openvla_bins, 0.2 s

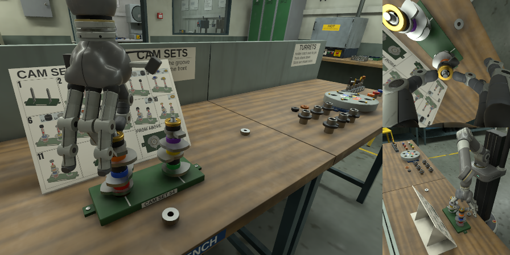R -155 15 419, -1 91 42, -13 42 -90, 30, tips 0 -29 158, 30 95 176, 0 24 160, -30 95 176. Camera 362, 3 -90 -43

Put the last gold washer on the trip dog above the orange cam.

128 127 128 128 128 128 61 128 125 128 128 128 128 128 131 128 128 128 128
